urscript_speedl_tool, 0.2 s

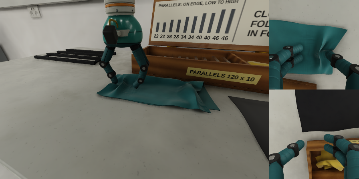R 435 2 139, -3 100 1, -93 -3 38, 39, tips 0 -29 145, 12 28 146, -12 28 146. L -25 129 277, 3 100 1, -97 2 22, 46, tips 0 32 145, 12 -31 146, -12 -31 146. Base. Head 22 30. Camera 156, 0 50 87, 100 0 0

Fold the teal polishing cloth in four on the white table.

speedl(in_tool([0.000, 0.000, 0.000, 0.00, 0.00, 0.00]), a=5) # right
rq_move(176) # right
set_thumb([0.000, 0.000, 0.000]) # right
set_index([0.000, 0.000, 0.000]) # right
set_middle([0.000, 0.000, 0.000]) # right
speedl(in_tool([-0.003, 0.010, -0.038, 0.00, 0.00, 0.00]), a=5) # left
rq_move(163) # left
set_thumb([0.000, 0.000, 0.000]) # left
set_index([0.000, 0.000, 0.000]) # left
set_middle([0.000, 0.000, 0.000]) # left
set_base([0.000, 0.000, 0.00])
set_head([0.00, 0.00])
